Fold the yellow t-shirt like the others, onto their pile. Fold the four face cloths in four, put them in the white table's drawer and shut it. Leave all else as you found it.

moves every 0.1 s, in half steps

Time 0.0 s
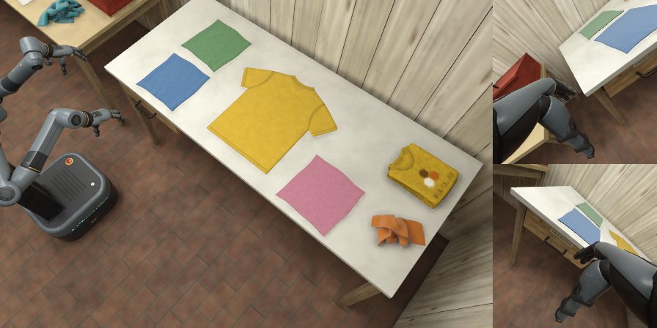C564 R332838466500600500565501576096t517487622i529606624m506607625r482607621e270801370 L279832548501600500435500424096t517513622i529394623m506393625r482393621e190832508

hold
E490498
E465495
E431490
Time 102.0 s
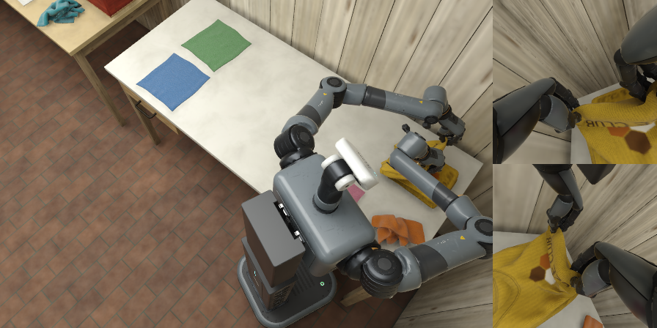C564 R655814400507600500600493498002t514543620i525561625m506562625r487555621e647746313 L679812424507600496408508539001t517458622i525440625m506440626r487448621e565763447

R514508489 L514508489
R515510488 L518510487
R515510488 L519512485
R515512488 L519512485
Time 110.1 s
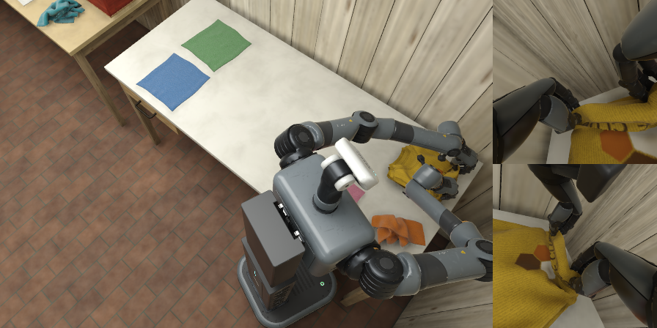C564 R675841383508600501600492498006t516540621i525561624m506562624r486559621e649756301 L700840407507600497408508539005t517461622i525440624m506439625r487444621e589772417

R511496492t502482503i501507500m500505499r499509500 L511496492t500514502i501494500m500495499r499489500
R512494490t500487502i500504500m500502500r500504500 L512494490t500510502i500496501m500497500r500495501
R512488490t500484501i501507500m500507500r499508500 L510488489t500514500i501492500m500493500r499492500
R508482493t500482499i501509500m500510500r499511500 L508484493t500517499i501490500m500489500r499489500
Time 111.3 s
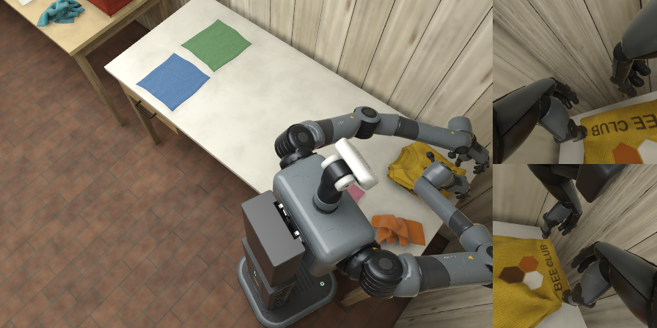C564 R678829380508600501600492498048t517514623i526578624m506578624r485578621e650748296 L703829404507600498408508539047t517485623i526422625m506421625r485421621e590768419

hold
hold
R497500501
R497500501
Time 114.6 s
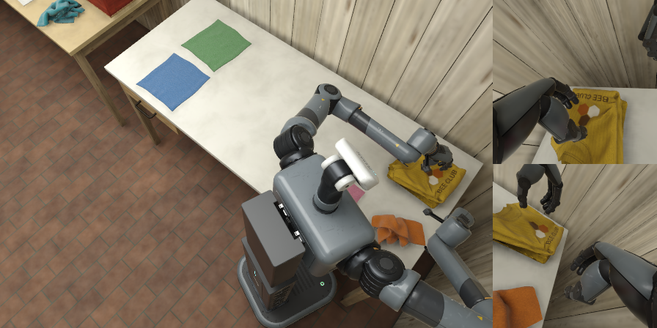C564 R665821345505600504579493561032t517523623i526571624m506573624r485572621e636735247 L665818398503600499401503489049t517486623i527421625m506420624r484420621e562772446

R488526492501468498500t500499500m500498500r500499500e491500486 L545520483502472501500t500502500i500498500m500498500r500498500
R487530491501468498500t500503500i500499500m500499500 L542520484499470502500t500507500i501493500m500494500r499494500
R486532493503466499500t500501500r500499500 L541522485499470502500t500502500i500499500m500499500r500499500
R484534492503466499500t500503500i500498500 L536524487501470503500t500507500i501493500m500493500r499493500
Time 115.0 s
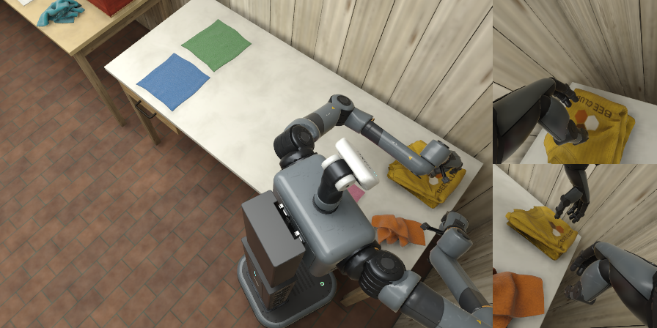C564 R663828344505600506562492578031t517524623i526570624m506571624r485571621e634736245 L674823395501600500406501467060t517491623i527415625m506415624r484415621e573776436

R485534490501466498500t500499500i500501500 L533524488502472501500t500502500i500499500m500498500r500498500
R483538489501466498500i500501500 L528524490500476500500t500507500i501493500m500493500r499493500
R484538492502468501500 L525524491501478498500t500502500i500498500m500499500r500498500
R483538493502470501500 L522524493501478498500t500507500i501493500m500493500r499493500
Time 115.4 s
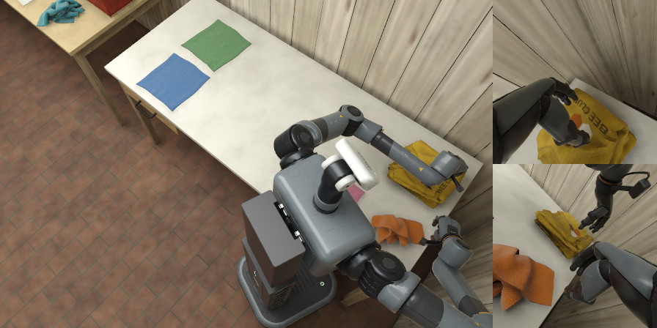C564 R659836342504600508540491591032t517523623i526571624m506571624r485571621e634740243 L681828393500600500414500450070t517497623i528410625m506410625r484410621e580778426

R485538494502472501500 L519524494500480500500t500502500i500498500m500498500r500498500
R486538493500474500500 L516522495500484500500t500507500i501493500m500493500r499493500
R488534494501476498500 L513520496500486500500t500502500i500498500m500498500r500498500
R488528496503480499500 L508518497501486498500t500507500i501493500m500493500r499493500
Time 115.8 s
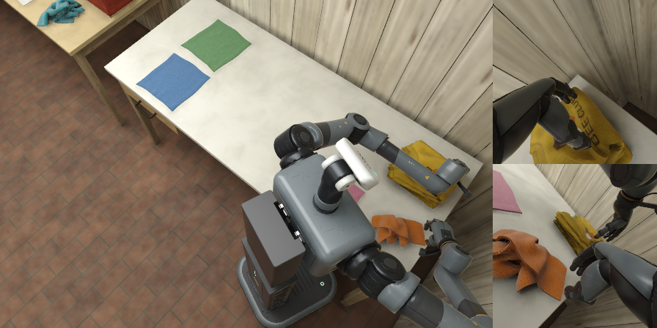C564 R656844341503599510521490597032t517523623i526571624m506571624r485571621e634745244 L685833391500600500421500439081t516502623i528404625m506404625r483404621e584780419

R488524496502484501500 L505516498501488498500
R493514496500492500500
L500502500500498500500
hold
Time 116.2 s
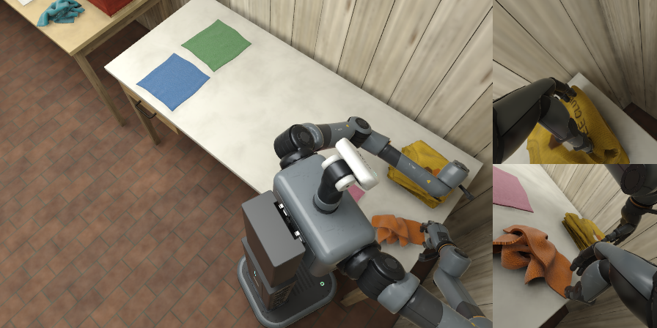C564 R654847340502599511514489598032t517523623i526571624m506571624r485571621e634748244 L686835391500600500424500435091t516507623i529399625m506400625r483399621e585780417

hold
hold
L501500498
L500504500e504494502
L500510500
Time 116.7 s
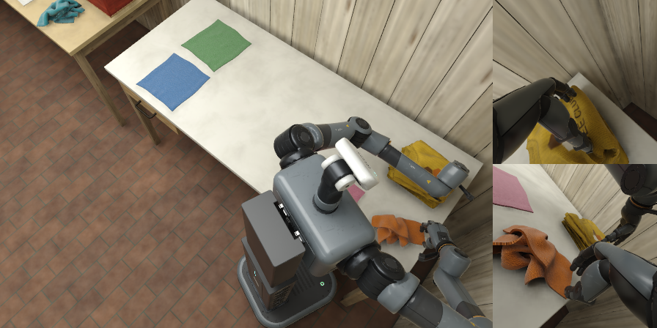C564 R654847340502599511514489598032t517523623i526571624m506571624r485571621e634748244 L685835391500600500424500435091t516507623i529399625m506400625r483399621e585780417

L500512500
L500512500
L500510500
L500512500
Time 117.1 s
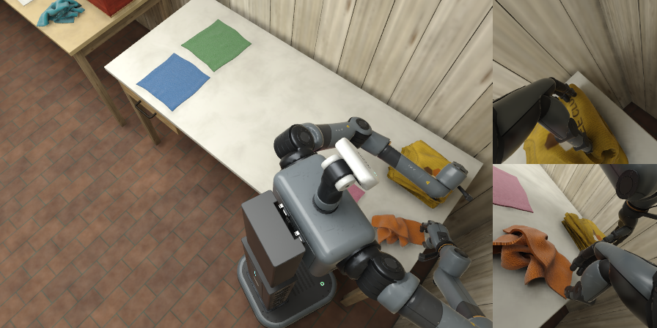C564 R654847340502599511514489598032t517523623i526571624m506571624r485571621e634748244 L686837391500600500424500435091t516507623i529399625m506400625r483399621e585780416

L500512500
R500500500 L500512500
L499510502
L497510501
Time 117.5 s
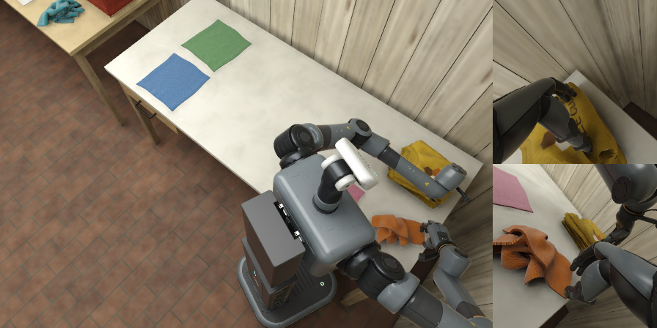C564 R654847340502599511514489598032t517523623i526571624m506571624r485571621e634748244 L686840391500600500424500435091t516507623i529399625m506400625r483399621e585781415

L499512502
L500512500
L500512500
L500512500
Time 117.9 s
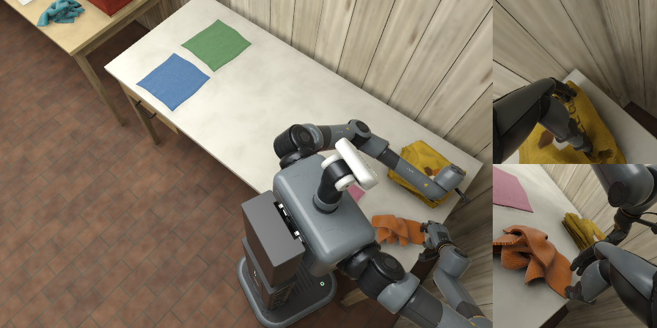C564 R654847340502599511514489598032t517523623i526571624m506571624r485571621e634748244 L686842391500600500424501434091t516507623i529399625m506400625r483399621e585782414

L500514500t501500500
L500500500m500499500
Li500501500
hold
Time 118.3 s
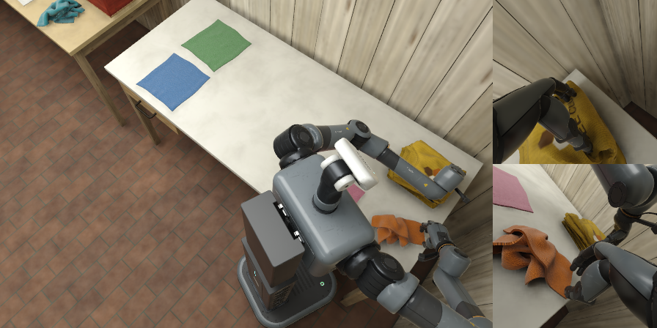C564 R654847340502599511514489598032t517523623i526571624m506571624r485571621e634748244 L686842391500600500424501434091t517507623i529399625m506399624r483399621e585782414

hold
hold
hold
hold
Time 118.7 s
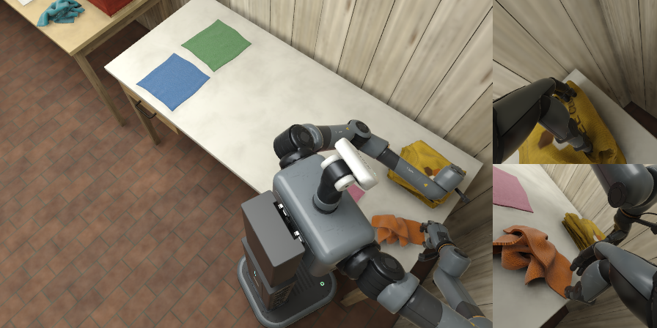C564 R654847340502599511514489598032t517523623i526571624m506571624r485571621e634748244 L686842391500600500424501435091t517508623i528400625m506399624r483399621e585782414

L498480499t500498501i500501500m500501500r500501500
L494456499t500496501i500503500m500503500r500502500
L491444500t500493501m500502500r501506500
L488444498t500483502i499508501m500505500
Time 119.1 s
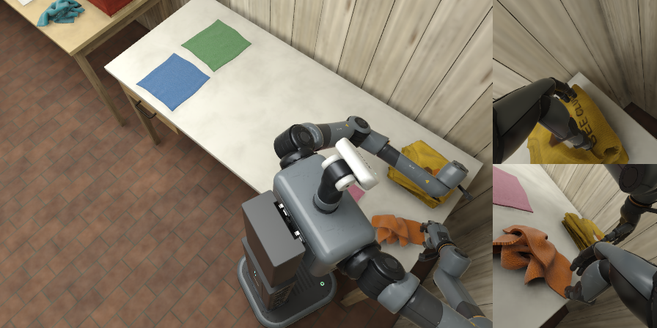C564 R654847340502599511514489598032t517523623i526571624m506571624r485571621e634748244 L684833391501600500424501435083t517502625i528403625m506401624r483403621e584781417

L480462499500498500500t501470500i499516502m500509500r500505500
L472484497500494500500t500502499i500503500m500505500
L457496496500492500500t500508498i500500499m500505500r500504500e481508524
L440498494503492499500t499510498m500504500r500505500e473510531
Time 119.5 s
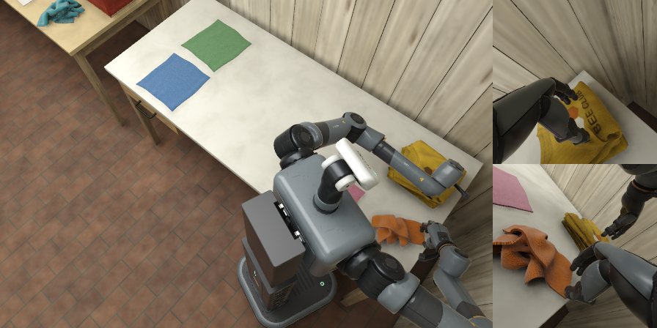C564 R654847340502599511514489598032t517523623i526571624m506571624r485571621e634748244 L678830390501600500427501432068t517493625i527410626m506408624r483407621e581781422

L422502493504492497500t500502499i500501499m500505500
L408502491504490497500t500496499i500505499m500505500r500505500
L397500485503490499500t500496500i500504500m500505500r500505500
L393500480503490499500t500494500i499506500m500507500r501507500
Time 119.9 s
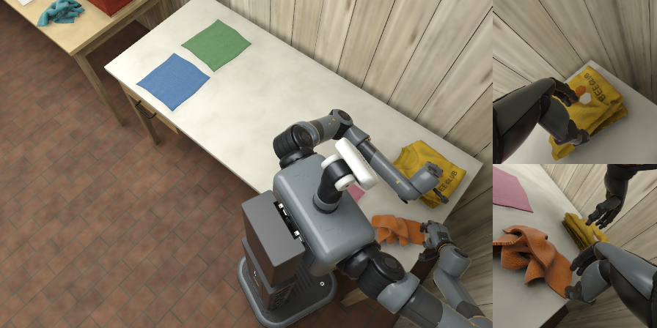C564 R654847340502599511514489598032t517523623i526571624m506571624r485571621e634748244 L657829388504600503432505426061t517492624i527413625m506415624r484414621e572786429

L395502472503490499500t500495500i499506500m500505500r501510500e458526516
L402502467503490499500t500493500i499508500m500507500r501507500e469522507
L413504459504488500500t500491500r500505500e480526492
L423506453505488498500t500494500i500505500m500505500r500505500e490530477
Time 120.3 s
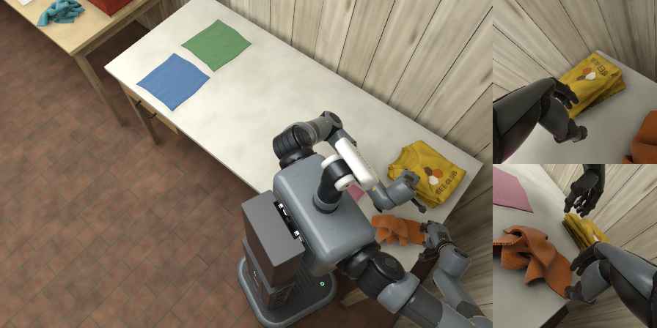C564 R654847340502599511514489598032t517523623i526571624m506571624r485571621e634748244 L636830381505600506439508421045t517484624i526422625m506422625r485422621e564792431

L443506453504490497500i500505500m500505500r500505500e506512480
L458508460503492499500t500497500i500505500m500505500r500505500e547448509
L463510467502492501500t500497500i500505500m500504500e572410517
L462512473502492501500t500496500i500505500m500504500r500504500e571408506
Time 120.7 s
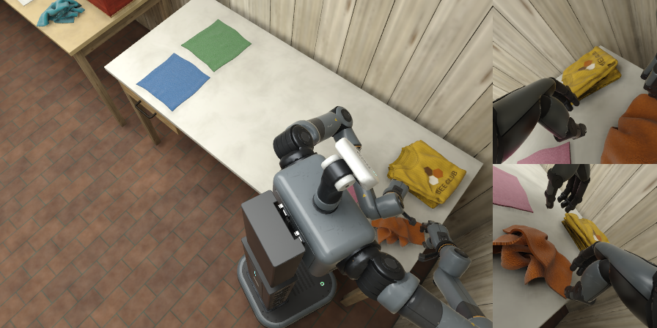C564 R654847340502599511514489598032t517523623i526571624m506571624r485571621e634748244 L627832373506599508444510418036t517480624i526427625m506428624r485428621e571785431

L455516461503490499500t500496500m500503500e576414479
L448520453504488500500t500496500i500504500m500504500r500503500e577424456
L451524455504488500500t500498500i500501500m500501500r500502500e564444446
L462528460503488499500t500491498i500505499m500503499e546470445
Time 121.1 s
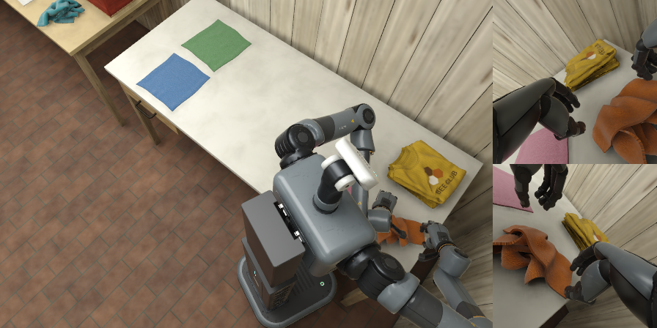C564 R654847340502599511514489598032t517523623i526571624m506571624r485571621e634748244 L617837364507599512451514414029t517477624i526431625m506431624r485431621e586769424

L474534464503490499500t500498500i500501500m500501500e531496449
L484540469502492501500t500494499i500503500m500502500e518516453
L491542473502494501500t501489497i500506498m500504499e509524462
L494538477500496500500t500502500i500499500m500499500
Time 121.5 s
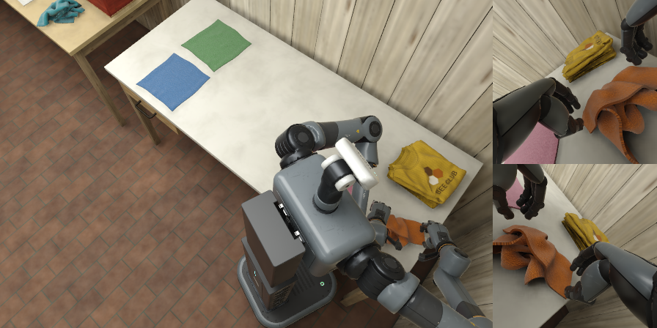C564 R654847340502599511514489598032t517523623i526571624m506571624r485571621e634748244 L613845357507599514456515411015t517467622i525437623m506434624r486432621e591771413

L498522487500498500500
Lt499508502
L500500500
hold
hold
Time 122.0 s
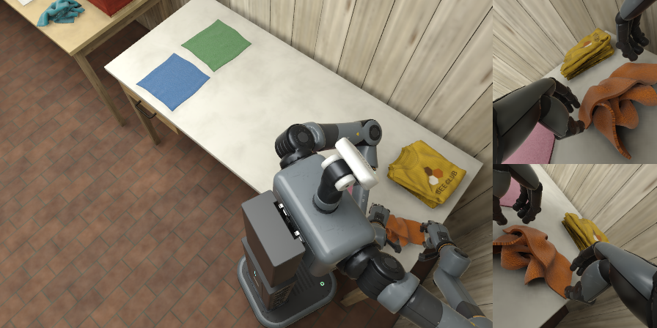C564 R654847340502599511514489598032t517523623i526571624m506571624r485571621e634748244 L613847356507599514457515411026t517475623i525432624m506432624r486432621e591773411

R498504499 L501504498
R497510496 L501510498
R496514495 L499514497
R494516495 L501516498
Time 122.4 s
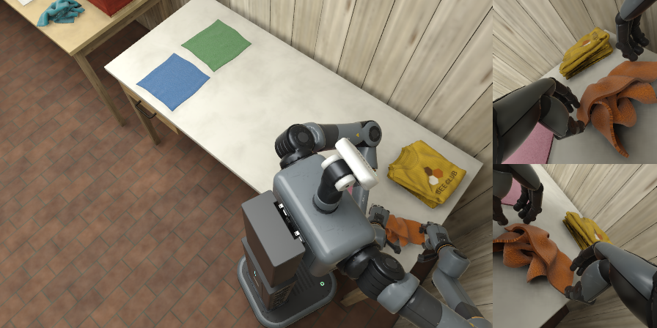C564 R654849339502599511514489598032t517523623i526571624m506571624r485571621e634749243 L613849356506599514457515411026t517475623i525432624m506432624r486432621e591774410

R494518495 L501516498
R494516495 L501516498
R496514495 L501514498
R497510496 L501510498
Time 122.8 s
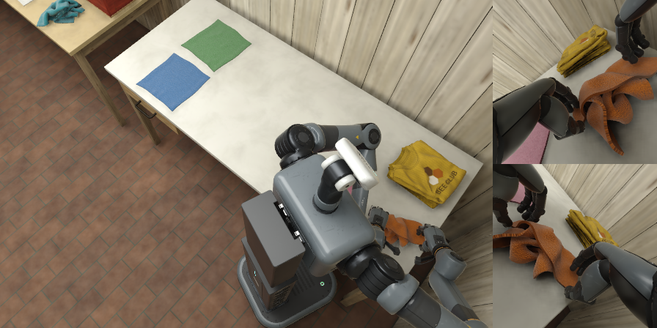C564 R653852338502599511514489598032t517523623i526571624m506571624r485571621e633753242 L614852356507599514457515411026t517475623i525432624m506432624r486432621e590776409

R498506499 L499506497
hold
R500500500
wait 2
R500502500
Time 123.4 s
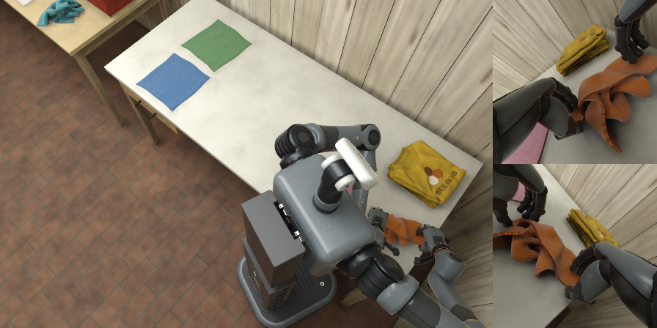C564 R653853338502599511514489598032t517523623i526571624m506571624r485571621e633754242 L614853355507599514457515411026t517475623i525432624m506432624r486432621e590776409

R500504500 L501502503
R499504502 L501504503
R499504502 L500506500
R499504502 L500504500
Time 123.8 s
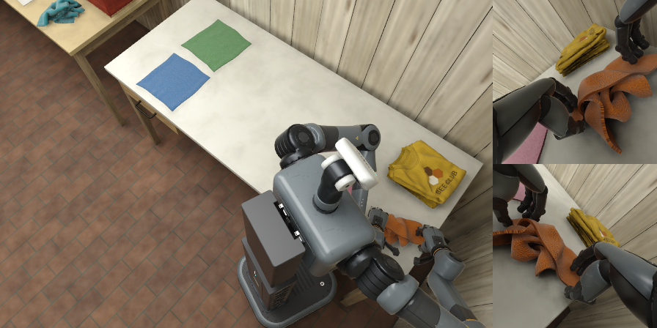C564 R653854338502599511514489598032t517523623i526571624m506571624r485571621e633754242 L614854355507599514457515411026t517475623i525432624m506432624r486432621e590777409

R500506500 L500504500
R500506500
R500504500
R500504500
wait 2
Rt500502500i500497500m500497500r500498500 Lt500499500i500502500m500502500r500502500
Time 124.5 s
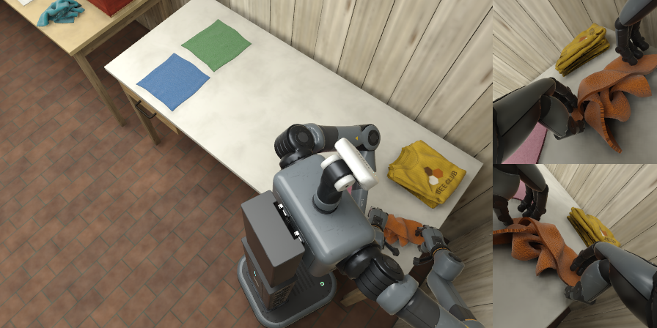C564 R652855338502599510514489598032t517523623i526571624m506571624r485571621e633755242 L614854355507599514457515411026t517474623i525432624m506432624r486432621e590777409

R501504503t501504500i500498500m500499500r500495500 L501504503t501492499i500504500r500505500
Rt501513498i499494499m500497500 Lt502483496i499509498m500504499
R502504505t503525493i499488497m500494498r500496500 L502504505t503472490i499515495m500507497r500504500
Rt504535486i498480494m500489497r500497500 L503502504t503470487i499518494m500510497r500503500
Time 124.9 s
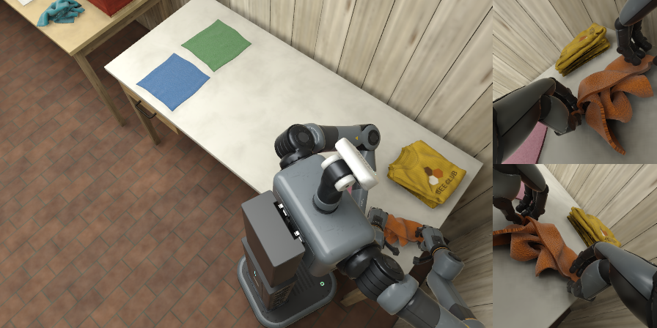C564 R653855339501599510514489598008t518539620i525562623m506566623r486566621e633755243 L614854356507599514457515411003t518458619i525439623m506437623r486437621e590777409

R501502503t504529487i499482494m500489497r500496500 L503502504t502480491i499514495r500503500
R501502503t502519491i499485495m500492498r500496500 L501504503t503481491i499515495m500507498
R500502504t503517492i499483494m500494499r500495500 L501504503t503479489i499516494m500508497r500503500
R502504505i498482493m500494498r500495500 Lt503478489i499517494m500509497r500503500
